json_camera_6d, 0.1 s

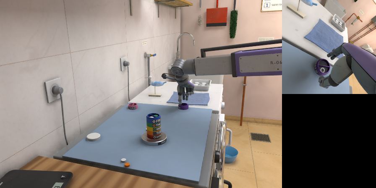R 231 33 1250, 3 96 28, 48 -26 84, 66, tips 15 8 122, 23 88 123, 6 88 123, -8 31 78, -18 32 70. Base. Camera 1307, -4 -96 -28
{"arm": {"position": [0.231, 0.033, 1.250], "rotation": [-0.876, -0.108, 0.470, 0.481, -0.264, 0.836], "gripper": 0.066, "thumb": [0.015, 0.008, 0.122], "index": [0.023, 0.088, 0.123], "middle": [0.006, 0.088, 0.123], "ring": [-0.008, 0.031, 0.078], "little": [-0.018, 0.032, 0.070]}, "base": [0.000, 0.000, 0.000]}

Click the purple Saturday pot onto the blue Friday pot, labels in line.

{"arm": {"position": [0.234, 0.032, 1.257], "rotation": [-0.867, -0.109, 0.487, 0.497, -0.271, 0.824], "gripper": 0.065, "thumb": [0.015, 0.008, 0.122], "index": [0.023, 0.088, 0.124], "middle": [0.006, 0.088, 0.122], "ring": [-0.008, 0.031, 0.078], "little": [-0.018, 0.032, 0.071]}, "base": [0.000, 0.000, 0.000]}
